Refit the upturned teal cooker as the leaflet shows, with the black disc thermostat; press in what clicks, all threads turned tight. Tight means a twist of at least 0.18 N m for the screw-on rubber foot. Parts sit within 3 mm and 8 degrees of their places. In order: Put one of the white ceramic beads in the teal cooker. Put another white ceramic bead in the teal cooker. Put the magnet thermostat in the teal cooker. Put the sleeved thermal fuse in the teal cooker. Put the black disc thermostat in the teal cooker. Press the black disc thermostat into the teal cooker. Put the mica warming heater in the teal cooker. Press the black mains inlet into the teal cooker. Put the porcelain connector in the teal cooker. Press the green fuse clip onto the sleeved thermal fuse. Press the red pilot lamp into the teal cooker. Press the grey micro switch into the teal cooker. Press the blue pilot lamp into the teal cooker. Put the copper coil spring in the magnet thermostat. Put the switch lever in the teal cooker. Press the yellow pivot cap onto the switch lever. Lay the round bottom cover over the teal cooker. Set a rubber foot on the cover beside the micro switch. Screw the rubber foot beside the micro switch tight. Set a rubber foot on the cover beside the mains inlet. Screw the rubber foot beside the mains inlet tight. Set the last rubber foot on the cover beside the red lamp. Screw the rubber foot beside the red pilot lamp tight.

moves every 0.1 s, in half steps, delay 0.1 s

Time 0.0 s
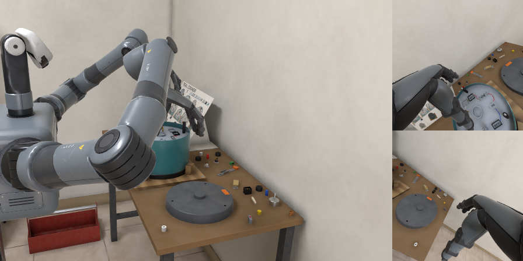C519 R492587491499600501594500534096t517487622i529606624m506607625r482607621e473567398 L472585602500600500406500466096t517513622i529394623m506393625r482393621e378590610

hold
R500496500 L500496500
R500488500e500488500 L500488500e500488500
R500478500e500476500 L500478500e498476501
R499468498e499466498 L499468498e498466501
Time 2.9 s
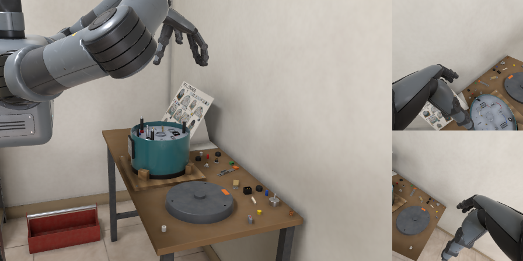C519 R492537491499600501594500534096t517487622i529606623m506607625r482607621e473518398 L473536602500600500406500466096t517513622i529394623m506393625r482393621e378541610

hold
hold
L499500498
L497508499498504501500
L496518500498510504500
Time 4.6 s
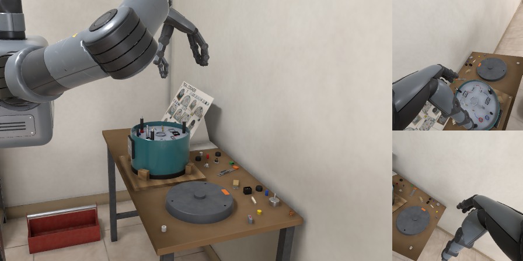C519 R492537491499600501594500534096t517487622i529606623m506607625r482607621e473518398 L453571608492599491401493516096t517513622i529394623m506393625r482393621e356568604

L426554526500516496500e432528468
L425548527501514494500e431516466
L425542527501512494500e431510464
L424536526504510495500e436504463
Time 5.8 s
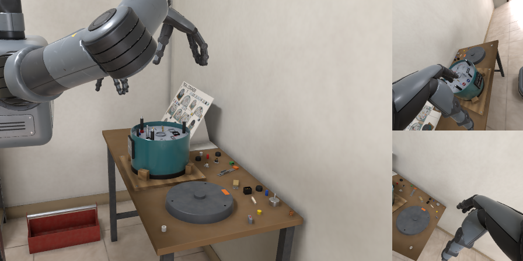C519 R491537491499600501594500534096t517487622i529606624m506607625r482607621e473518398 L412591621501600499406501534096t517513622i529394623m506393625r482393621e322571584

hold
hold
hold
R498500501501500502500
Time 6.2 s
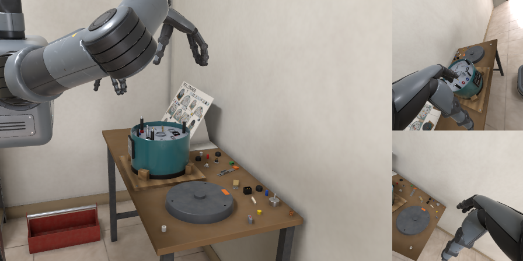C519 R492537491499600501594500534096t517487622i529606623m506607625r482607621e473518398 L411591622500600500406500534096t517513622i529394623m506393625r482393621e322571584

R494504502503500505500
R487508506505500508500
R479512509510500515500
R470514512516500521500
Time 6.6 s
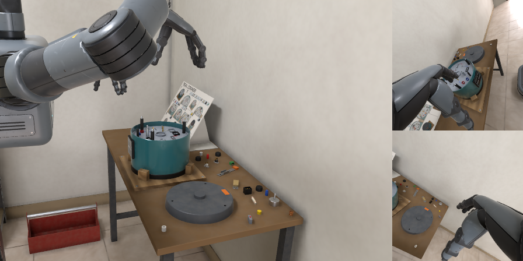C519 R489539492494600504594504534096t517487622i529606623m506607625r482607621e473519398 L411591622500600500406500534096t517513622i529394623m506393625r482393621e322571584

R463516512519500526500
R455516515521502532500
R447514518522504538500
R440510518525506546500
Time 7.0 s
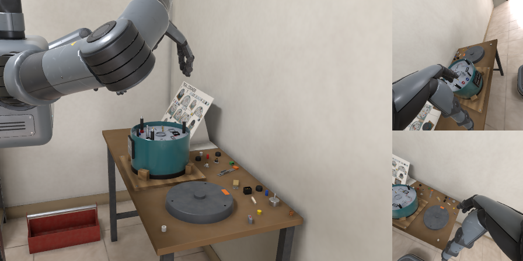C519 R478542496470593521591522534096t517487622i529606623m506607625r482607621e473524394 L411591621500600500406500534096t517513622i529394623m506393625r482393621e322571584

R437502517527510552500
R434492516528514558500
R432482516528516565500
R435470514528518572500
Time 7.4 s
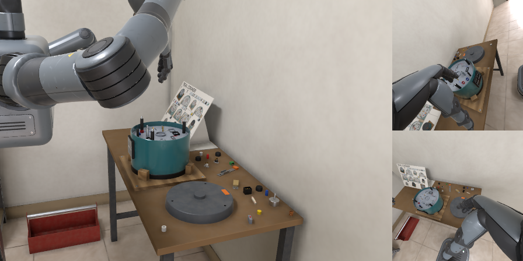C519 R462540501438566542578552534096t517487622i529606623m506607625r482607621e471530390 L411591622500600500406500534096t517513622i529394623m506393625r482393621e322571584

R439456513528524580500
R451442513526528588500
R467428515524532599500
R489416517520536608500
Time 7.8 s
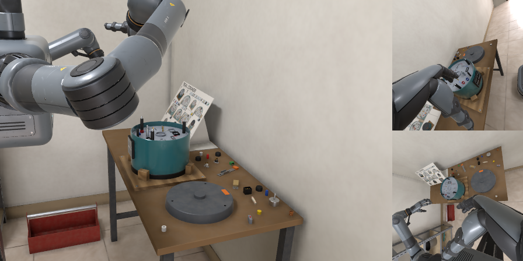C519 R451525505425507566538586535096t517487622i529606623m506607625r482607621e467537384 L411591621500600500406500534096t517513622i529394623m506393625r482393621e322571584

R519410519518540617500e481528479
R550406518519542628500e481528481
R581410512519542636500e487536484
R611422502519538636500e493542493 L500500500
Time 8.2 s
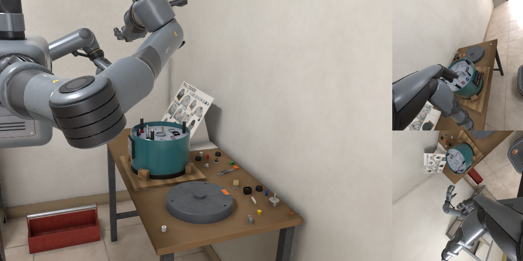C519 R462503509475445579466582546096t517487622i529606623m506607625r482607621e464544380 L411591622500600500406500534096t517513622i529394623m506393625r482393621e322571584

R636438488524534632500e496550498
R653458475527532626500e500558504
R659482462527530619500e501564509
R657510448526528610500e498572511
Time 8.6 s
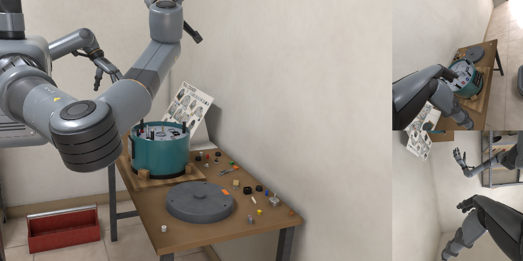C519 R492493504544441567430524567096t517487622i529606623m506607625r482607621e463551380 L411591622500600500406500534096t517513622i529394623m506393625r482393621e322571584

R646534441524526599500e495576515
R632560436518522593500e490580518
R617586434513518589500e483582518
R592612436505512585500e478578517
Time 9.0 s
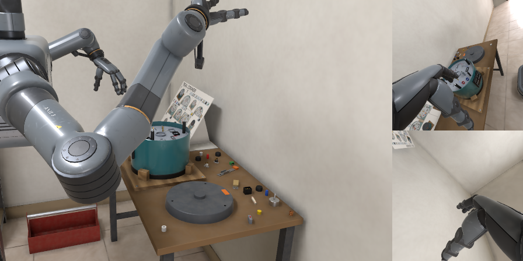C519 R527507488587489548452460578096t517487622i529606623m506607625r482607621e461570383 L411591622500600500406500534096t517513622i529394623m506393625r482393621e322571584

R568632432498506582500e467574512
R543650427492502579500e456564502
R518662414482500576500e444548487
R491662401474498570500e437528472
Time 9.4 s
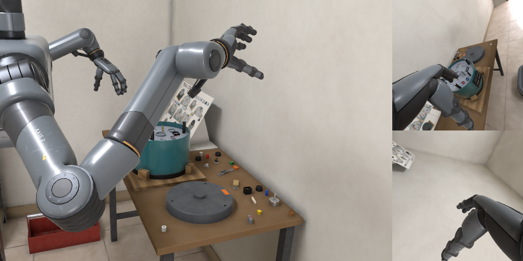C519 R537542471578543544484445582096t517487622i529606623m506607625r482607621e451583383 L411591622500600500406500534096t517513622i529394623m506393625r482393621e322571584

R467656390466496562500e431510459
R452634388463494550500
R440614389462492544500
R433594396462490541500
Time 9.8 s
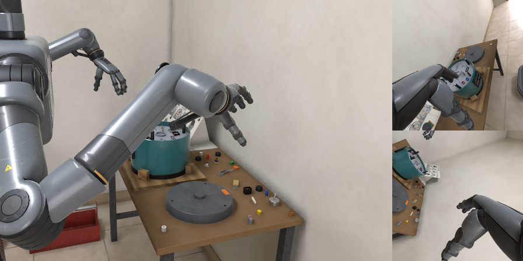C519 R526573447552580531499464593096t517487622i529606623m506607625r482607621e435584374 L411591621500600500406500534096t517513622i529394623m506393625r482393621e322571584

R428574404466488539500e451462461
R427558414470488534500e456458464
R428544423473486532500e462460470
R432530432477486527500e468462476
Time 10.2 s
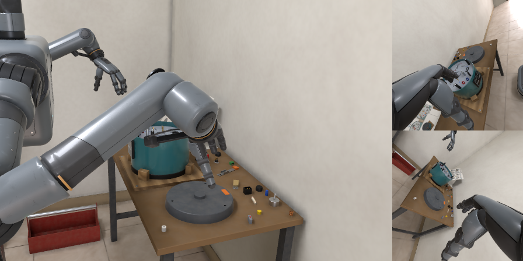C519 R508587427526595515497485599096t517487622i529606623m506607625r482607621e424577367 L411591621500600500406500534096t517513622i529394623m506393625r482393621e322571584

R438522440480486525500e471468481
R443514449482486524500e477468484
R453508457484488520500e481470486
R460506464488490515500e486476490
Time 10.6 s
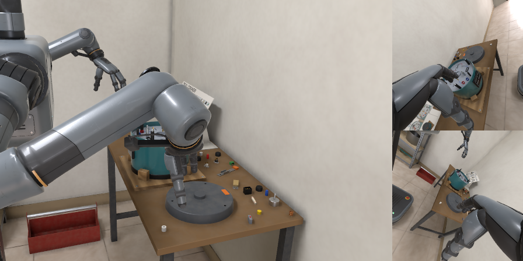C519 R496591416510599506489495599096t517487622i529606623m506607625r482607621e419572364 L411591622500600500406500534096t517513622i529394623m506393625r482393621e322571584

R468502473492492513500e487482492
R475500480493492512500e496482493
R484500486e498488497
R494500494498498504500
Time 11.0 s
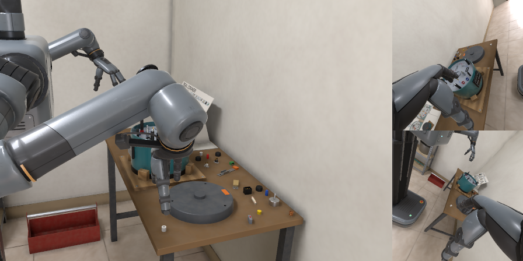C519 R488591410501600501483499599096t517487622i529606623m506607625r482607621e416568362 L411591621500600500406500534096t517513622i529394623m506393625r482393621e322571584

R499500498
hold
hold
B500500501
B501500505
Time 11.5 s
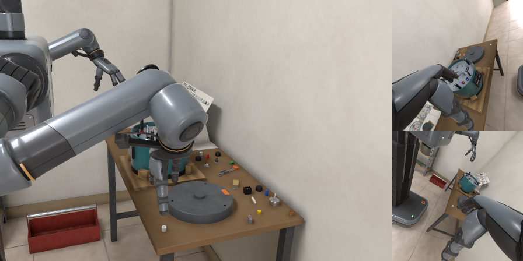C519 R488591410500600500483500598096t517487622i529606623m506607625r482607621e416567362 L411591622500600500406500534096t517513622i529394623m506393625r482393621e322571584

B503500512
B505500520
B507500528
B509500534
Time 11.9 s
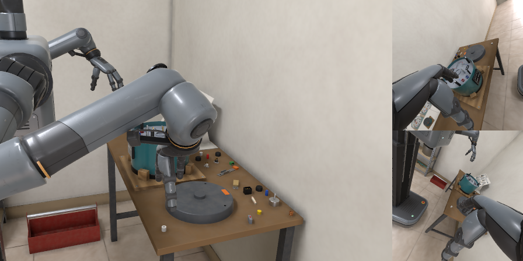C519 R493591417500600500477500597096t517487622i529606623m506607625r482607621e424567365 L405591624500600500404500529096t517513622i529394623m506393625r482393621e319571582

R501500502 L498500501 B510500540
B512500546
B513501551
R501500502 B514501557
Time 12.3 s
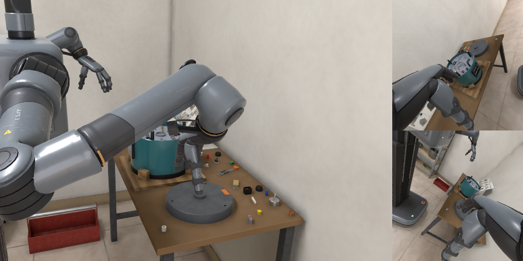C519 R504591433500600500466500594096t517487622i529606623m506607625r482607621e438567371 L392591628500600500402500518096t517513622i529394623m506393625r482393621e312571577

B516501561
L498500501 B517501566
R499500503 B518501570
B519501573
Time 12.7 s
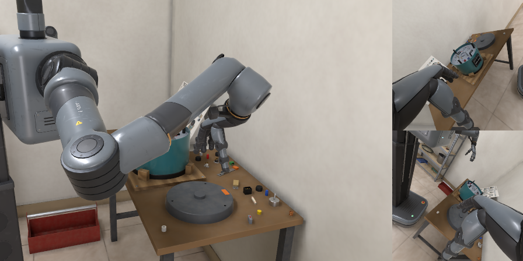C519 R517591461500600500449500586096t517487622i529606623m506607625r482607621e463567388 L369591632500600500400500499096t517513622i529394623m506393625r482393621e301571567

L497500499 B520502577
B520502580
B521502581
B521502581
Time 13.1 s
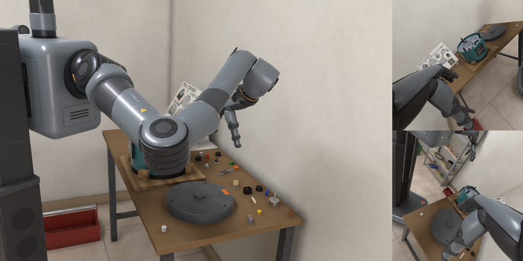C519 R525591505500600500428500569096t517487622i529606623m506607625r482607621e496567423 L337591629500600500404500472096t517513622i529394623m506393625r482393621e288571546

B521502582
R500498500 B522502583
B521502581
B521502580
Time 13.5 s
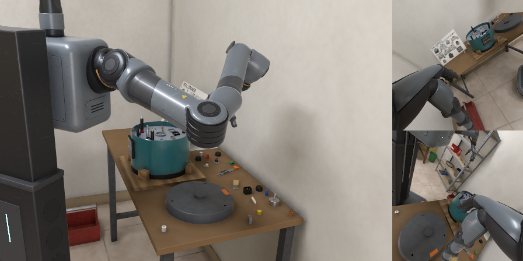C519 R523591541500600500414500551096t517487622i529606623m506607625r482607621e511567450 L312591620500600500413500451096t517513622i529394623m506393625r482393621e283571531

B520502579
B520502576
B519502573
B518502570
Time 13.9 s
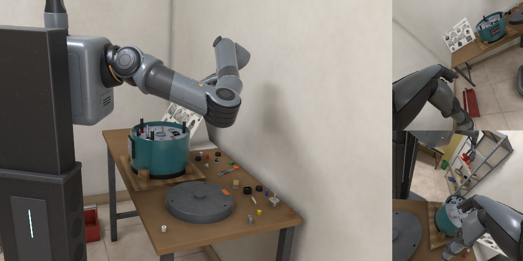C519 R511591579500600500404500529096t517487622i529606623m506607625r482607621e522567488 L288591605500600500427500431096t517513622i529394623m506393625r482393621e281571511

B517502566
L500500500 B516502561
B515501556
B514501551
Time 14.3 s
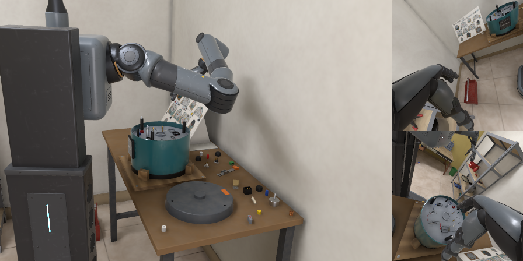C519 R493591610500600500400500507096t517487622i529606623m506607625r482607621e523567529 L269591586500600500444500417096t517513622i529394623m506393625r482393621e285571491

R502500499 B512501546
B510501542
R501500497 L502500499 B508501536
B507501529
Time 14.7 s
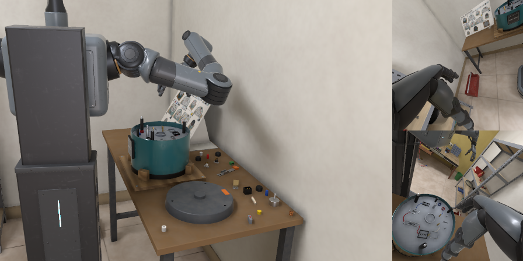C519 R479591626500600500400500494096t517487622i529606623m506607625r482607621e519567549 L261591573500600500455500410096t517513622i529394623m506393625r482393621e288571481

B506501521
R502500499 L501500502 B504501514
B502501508
L501498502 B500501502
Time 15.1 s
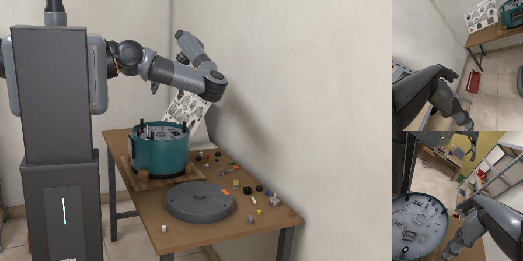C519 R474591632500600500401500489096t517487622i529606623m506607625r482607621e518567556 L258591569500600500459500409096t517513622i529394623m506393625r482393621e290571478

B501501495
R502500499 B503501487
R501500502 B506501478
B508501469
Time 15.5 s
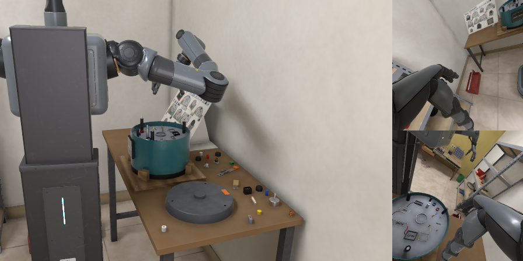C519 R477591630500600500400500492096t517487622i529606623m506607625r482607621e518567554 L259591574500600500457500410096t517513622i529394623m506393625r482393621e288571482

R501500502 L500500504 B509501461
B511500455
B513500449
R502500499 L501500502 B514500442
